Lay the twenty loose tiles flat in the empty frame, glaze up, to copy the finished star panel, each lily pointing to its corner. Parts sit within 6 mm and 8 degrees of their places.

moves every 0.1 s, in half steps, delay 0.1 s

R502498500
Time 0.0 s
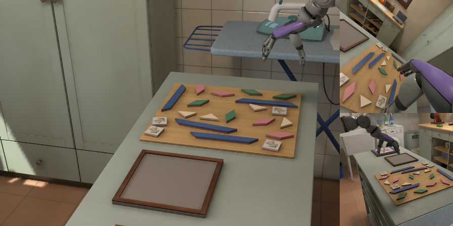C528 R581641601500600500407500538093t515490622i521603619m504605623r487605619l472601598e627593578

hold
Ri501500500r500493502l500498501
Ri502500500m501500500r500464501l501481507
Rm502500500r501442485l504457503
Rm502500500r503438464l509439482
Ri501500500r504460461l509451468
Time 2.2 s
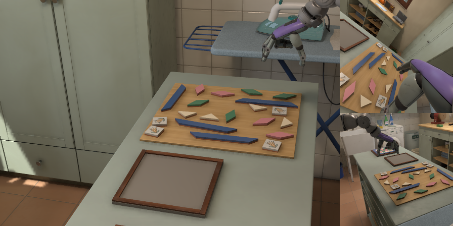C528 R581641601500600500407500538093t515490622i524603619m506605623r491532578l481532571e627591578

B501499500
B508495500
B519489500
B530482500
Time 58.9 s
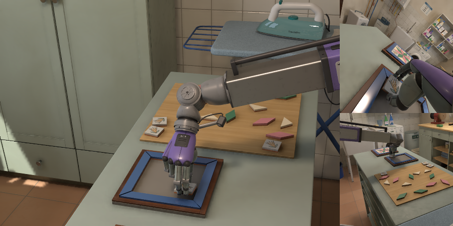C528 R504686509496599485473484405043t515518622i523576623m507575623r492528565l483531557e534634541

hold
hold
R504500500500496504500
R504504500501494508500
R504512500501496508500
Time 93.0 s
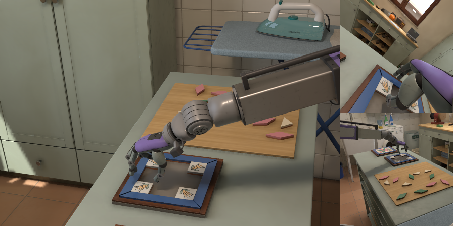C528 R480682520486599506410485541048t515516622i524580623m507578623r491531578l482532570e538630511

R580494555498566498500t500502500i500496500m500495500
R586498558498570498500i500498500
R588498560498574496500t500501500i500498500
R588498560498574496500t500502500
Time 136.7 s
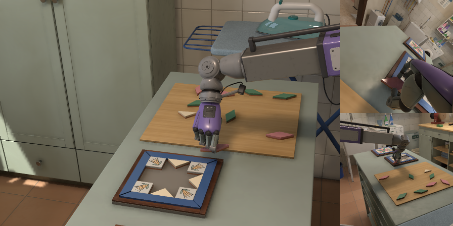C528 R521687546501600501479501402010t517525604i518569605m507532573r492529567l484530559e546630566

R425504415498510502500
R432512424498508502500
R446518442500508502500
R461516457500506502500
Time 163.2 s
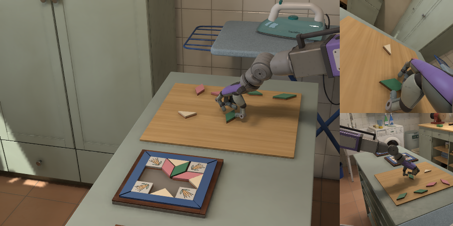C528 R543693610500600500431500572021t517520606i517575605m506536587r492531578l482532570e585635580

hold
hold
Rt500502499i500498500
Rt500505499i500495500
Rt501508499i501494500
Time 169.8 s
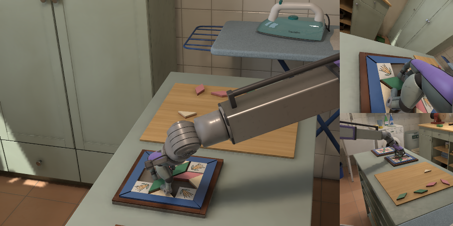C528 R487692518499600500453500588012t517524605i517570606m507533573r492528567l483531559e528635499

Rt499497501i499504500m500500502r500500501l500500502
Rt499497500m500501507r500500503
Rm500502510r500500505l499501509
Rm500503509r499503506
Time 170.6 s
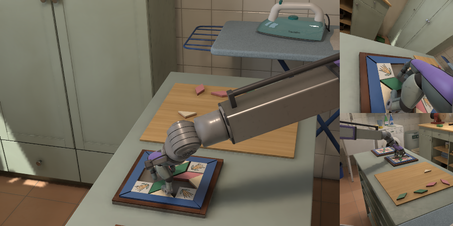C528 R487692517499600500453500588019t517521605i517574606m507536585r491531576l482532567e528635499

R505468507
R514466516
R530474534t500499500i500502499
R548484552l500500501
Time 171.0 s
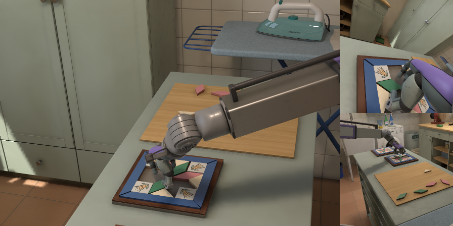C528 R488687519499600500453500588019t517521605i517574606m507536586r491531578l482532569e530630501

R564494572
R573498583t500499500
R579498587
R580498590500502500500
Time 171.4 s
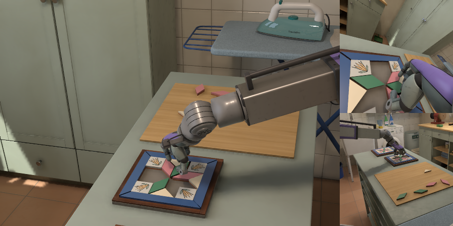C528 R500686533499600499453500588021t517520605i517576605m507536586r491531578l482532570e544629515

R580498590
R578498589
R580498590502502498500
R580498590
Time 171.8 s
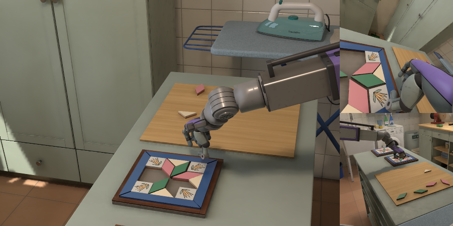C528 R516686551499600499453500588021t517520605i517576605m507536586r491531578l482532570e558629529

R580498590
R579498587
R579498587
R578498589
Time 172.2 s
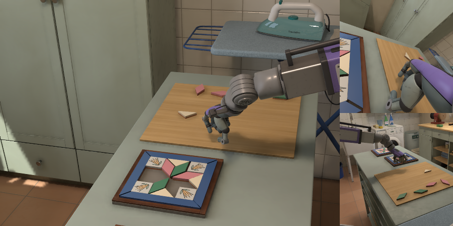C528 R531686568499600499454500589021t517520605i517576605m507536586r491531578l482532570e573628543

R580498590
R580500590
R581500588500502500500
R580500590
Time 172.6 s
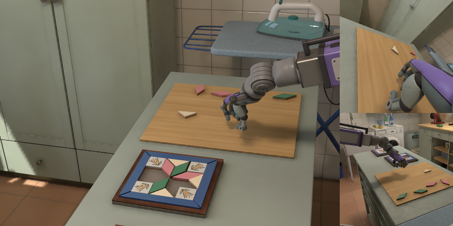C528 R546686586499600499454500589021t517520605i517576605m507536586r491531578l482532570e587627557

R578498589502502498500
R578498589502502498500
R578498589
R578500589
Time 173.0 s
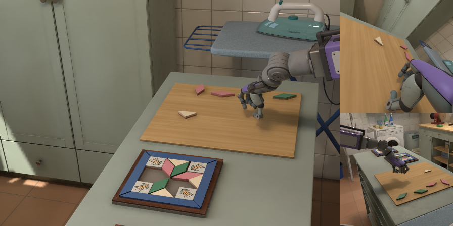C528 R561686604500600499455501589021t517520605i517576605m507536586r491531578l482532570e599627571

R576500591
R576500591
R581498588502502498500
R581498586
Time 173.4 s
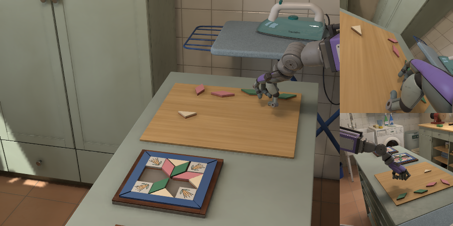C528 R576686622500600499455501589021t517520605i517576605m507536586r491531578l482532570e611627585

R579504583
R568516576502502500500
R554522560
R537518542
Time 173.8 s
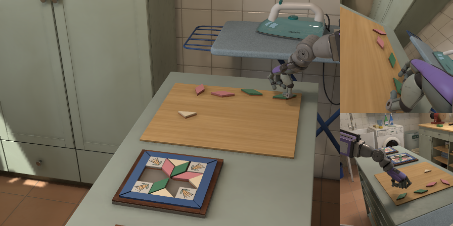C528 R590688638500600500456500590021t517520605i517576605m507536586r491531578l482532570e621629597

R523510525
R511504509
hold
hold
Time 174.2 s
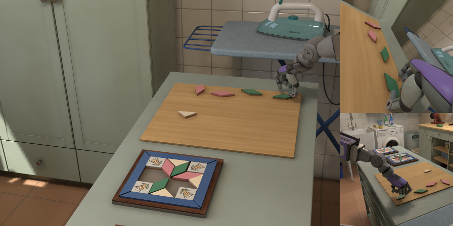C528 R595690642500600500456500590021t517520605i517576605m507536586r491531578l482532570e623631600

hold
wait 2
R498500498
hold
hold
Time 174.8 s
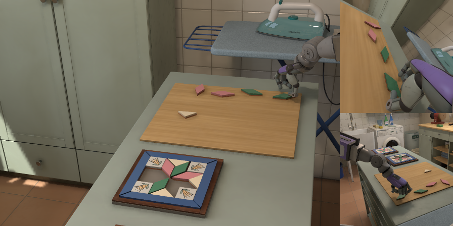C528 R594690642500600500456500590021t517520605i517576605m507536586r491531578l482532570e623631599

hold
R500506502
R500514502
R500522500
R502524498
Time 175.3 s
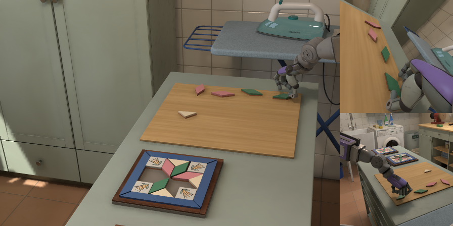C528 R594692642500600500456500590021t517520605i517576605m507536586r491531578l482532570e623633600

R500518500
hold
R500500500
Rt500502499i500499500
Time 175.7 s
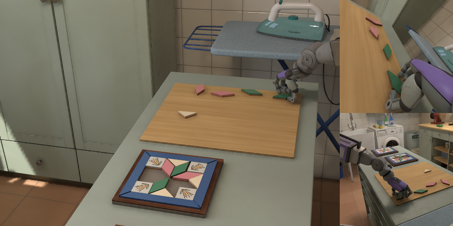C528 R594695642500600500456500590021t517520605i517576605m507536586r491531578l482532570e623635600

Rt501505499i501495501
Rt501508499i501492500
Rt501504499i501490500
Rt500502500i500495500
Rt499499500i500499499
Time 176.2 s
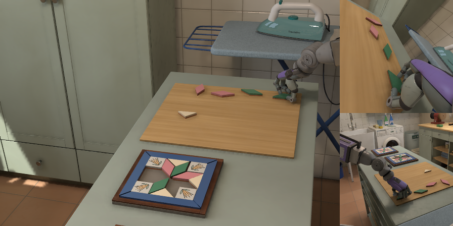C528 R594695642500600500456500590013t517525604i517569606m507536586r491531578l482532570e623635600

Rt500503499i501498498m500499496r500499496l501500498
Rm500498496l501499496
Rt501505498i501495498m500498496r500499496l502499496
Ri500495499m500498496r500499496l501499496
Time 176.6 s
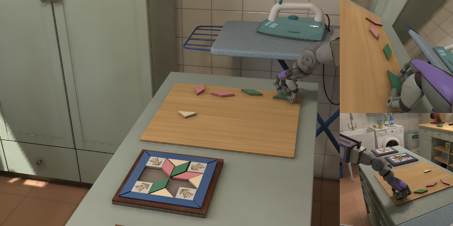C528 R594695642500600500456500590012t517525604i518569605m507535583r491530575l482531567e623635600

Rm500498496r500499496l501500496
Rm500499496r500499496l501500496
Rt500504499m500499496r500499496l501500497
Rm500499496r500499496l501500497
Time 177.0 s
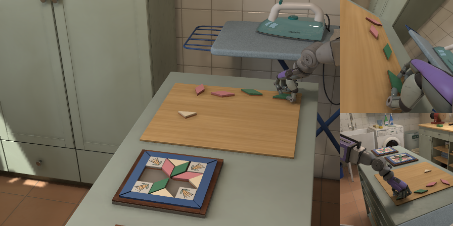C528 R594695642500600500456500590011t518525604i517569605m507533579r492529571l483531562e623635600

R500492500
R500478500m500500497r500500496l500500499
R497468494
R488466485500502500500
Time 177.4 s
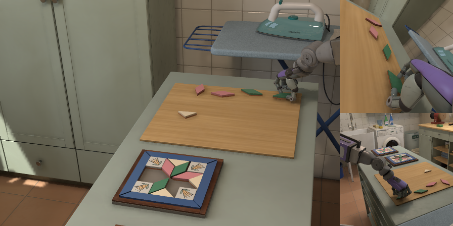C528 R594692642500600500456500590010t518525604i517569605m507532575r492529568l483531559e623632599

R472472467498506500500
R454478446498510500500
R442486429500512500500
R431492416500514500500
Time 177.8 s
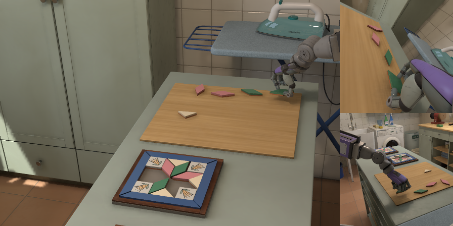C528 R588687634500600500461500592010t518525604i517569605m507532574r492529567l483531559e616628591

R426498409500514500500
R426500407500516500500
R428500407500516500500
R426498407498516502500
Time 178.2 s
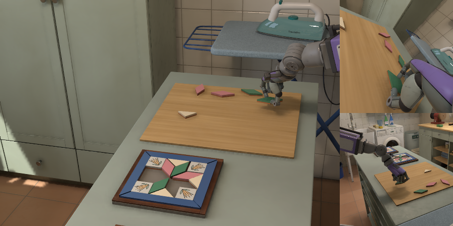C528 R573687616501600501470500596010t518525604i517569605m507532574r492529567l483531559e602628574

R426498409498514502500
R428500407498514500500
R428500405498516500500
R428500407498516500500
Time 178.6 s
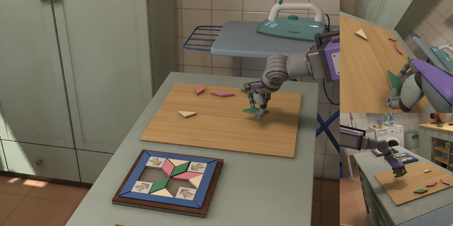C528 R559687598501600501481499598010t518525604i517569605m507532574r492529567l483531559e588629559

R428498407498516502500
R428498407498514502500
R428500407498514500500
R430500408498516500500
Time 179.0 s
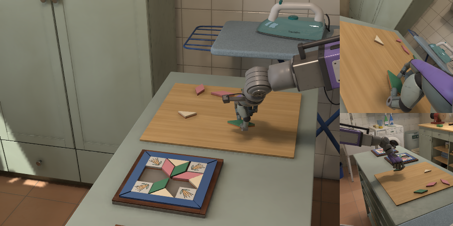C528 R545687579500600501491499600010t518525604i517569605m507532574r492529567l483531559e573629544

R430500406498516500500
R430498406498516500500
R430498406496514500500
R430498408498516502500
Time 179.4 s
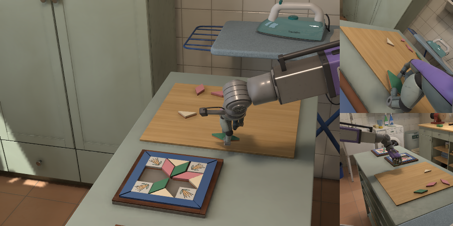C528 R531687560500600501503499600010t518525604i517569605m507532574r492529567l483531559e556630528

R432500408498516502500
R432500406498516500500
R432498406498514500500
R434498408498514500500
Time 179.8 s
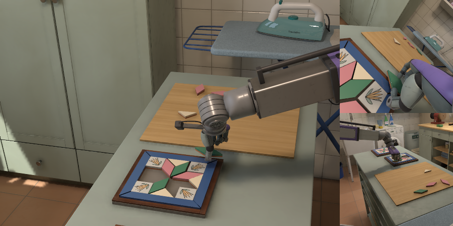C528 R518687541500600501513499599010t518525604i517569605m507532574r492529567l483531559e540631512

R438504410498514500500
R445514419498514500500
R457516435498512500500
R471514454
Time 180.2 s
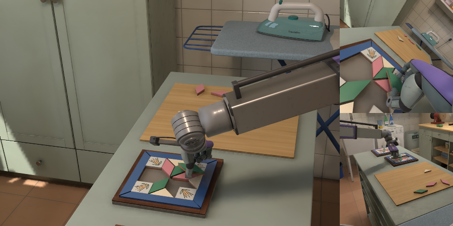C528 R506689524500600500523500597010t518525604i517569605m507532574r492529567l483531559e526633498

R483508474498504502500
R493504489
hold
hold
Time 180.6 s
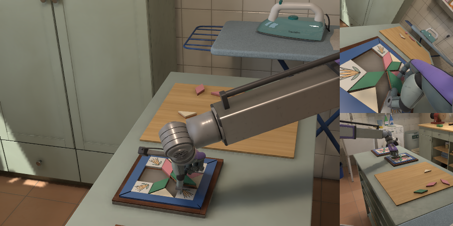C528 R502691519500600500526500597010t518525604i517569605m507532574r492529567l483531559e523634496

hold
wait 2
R504496502
hold
hold
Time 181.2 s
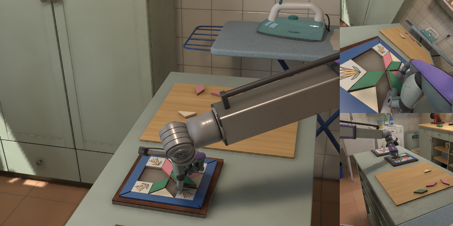C528 R503691519500600499526501597010t518525604i517569605m507532574r492529567l483531559e524634496

hold
R502502502502500502500
R502504502
R502506502
R502504500
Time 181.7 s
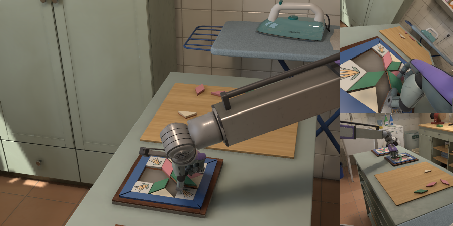C528 R503692519499600500526500597010t518525604i517569605m507532574r492529567l483531559e524635496

R506502501
R508500501502502500500
hold
R504498500500502500500t499503499i500497499m500500499
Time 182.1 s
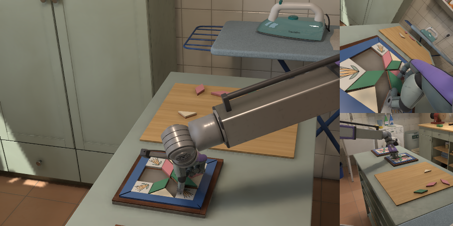C528 R503692519499600501526499596010t518525604i517569605m507532574r492529567l483531559e524636495

Rt500501500i500499500r500500499
Rt500499500i500501500m500500501r500500501
R502496502m500500501r499500500
Rt500499500i500501500r500500499
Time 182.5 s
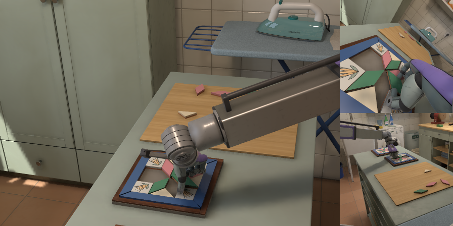C528 R504692519499600501527500596012t517524605i517570606m507532574r492529568l483531559e524636495

Rt500499500i500501500r500500499
R502498500t499497501i499504500m500501505r500501503l500500504
Rt499497500m500502508r500500504l499500506
Rm499503509r500500505l499500505
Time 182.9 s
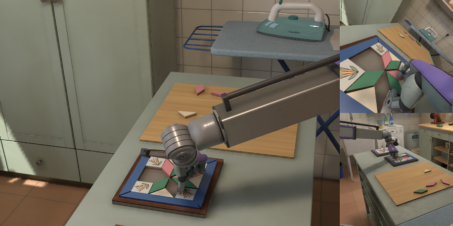C528 R504692519499600501527500596016t517522605i517573606m507533578r492529571l483530562e524635495

Rm499503507r500500504l500500505
Rm500502505r500501503l501500504
Rm500501503r500502504l500502506
R502490500r500501502l500502504
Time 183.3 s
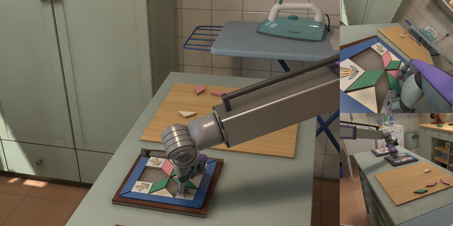C528 R504692519499600501527500596019t517521605i517574606m506536586r492530576l483531567e524636495

R502474500r500501502l500502503
R502462502500500498500m500500501
R502456502
R502464502500500498500l500500501
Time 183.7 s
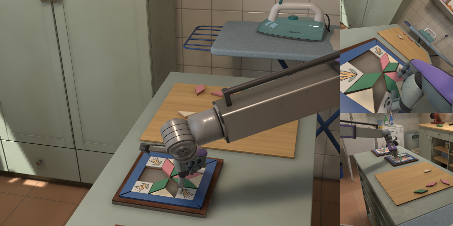C528 R504686519500600501527499596019t517521605i517574606m506536587r492531578l482532570e524630496

R502480500
hold
hold
hold
Rt500500501i500501502m500501501
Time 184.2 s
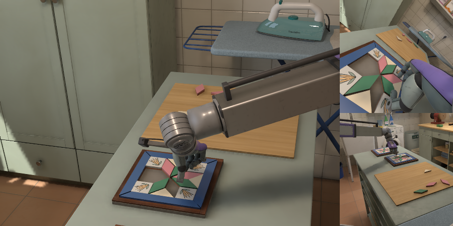C528 R504684519500600501527499596019t517521605i517574606m506536587r492531578l482532570e524629495

Rt501495506i499508508m499506511
Rt503486513i502518513m498523527
Rt500476515i505525511m499552534
Rt496475511i507518506m501559525
Rt498482505m502546510
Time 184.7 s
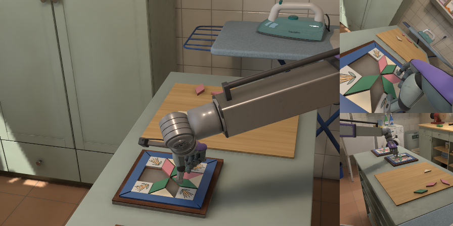C528 R504684519500600501527499596064t518503620i519596619m504570619r492531578l482532570e524629495

Rt500491501i503503500m502524500
Rt501497500i501503499
Rt499499499
R503492510t498503500i500499501m500496500
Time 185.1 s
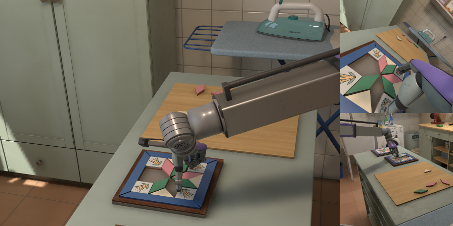C528 R504684519500600501527499596093t516490622i523602619m507604623r492531578l482532570e524629495

R503482528500502500500t499507500i500495502m500492500
R504478555500504500500t499510500i500491503m500489500
R505486581500506500500t500511500i500491502m500489500
R505494599500506500500t500511500i500491502m500489500
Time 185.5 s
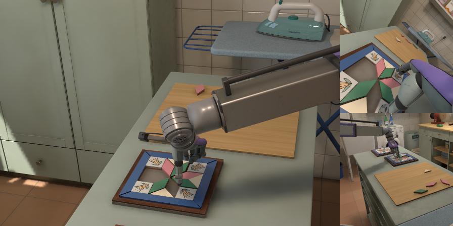C528 R504681526501600501528499596082t515498622i523596621m507596623r492531578l482532570e524626504

R506498611500506500500t500511500i500491501m500489500
R507498618500508500500t500510500i500490501m500489500
R507498620500508502500t500508500i500489500m500489500
R506498621500508502500t500506500i500489500m500490500
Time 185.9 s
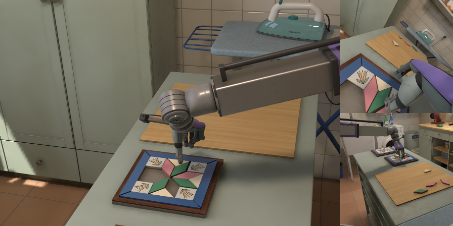C528 R504681548501600500533500594057t515511622i523585623m507582623r492531578l482532570e523626523

R507496620500508500500t500505500i500490500m500495500
R507496620502508500500t500506500i500495500m500496500
R507498620502508500500t500504500i501500500m500499500
R507498620502506500500t500500499i500498500m500496499r500500498l500500499
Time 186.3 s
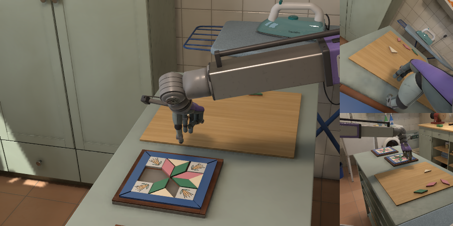C528 R505681571501600500538500592041t515518622i523574623m507574623r492531578l482532570e522626544

R506498621500506500500t500497500i500499500m500499500r499500500l500500501
R507498620502508502500t499500500l500500501
R507498620502508502500t500504500
R508504612502508500500t500505499i500498500m500499500r500500499l501500499
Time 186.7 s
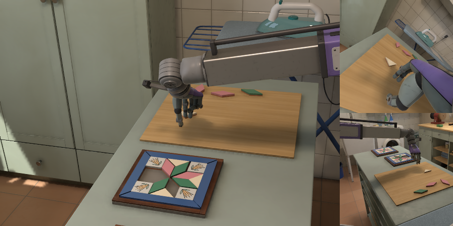C528 R505681595500600500543500590040t515517622i523573623m507573623r491531578l482532571e521626565

R506514603500506500500t500502500i501500500m500501500r500500499l501501500
R507520583500506500500t500501500i501500500
R505518559i500501500
R504510533t500501500l500500501
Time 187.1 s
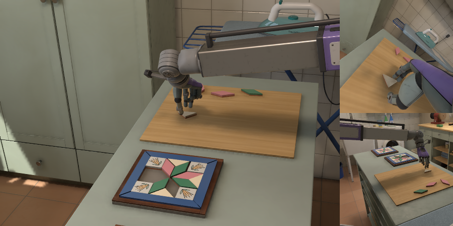C528 R506684614501600499547500589037t515521622i524573623m507573623r491531578l482532570e519629580

R502502514
R502498504502500502500
hold
hold
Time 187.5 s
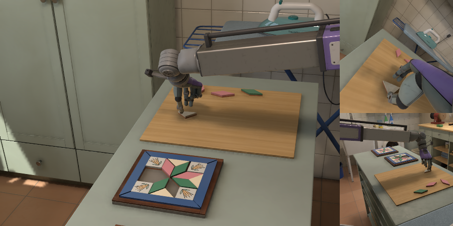C528 R506685617500600500547500588037t515522622i524573623m507574623r491531578l481532571e520630582

hold
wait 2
R502498498
hold
hold
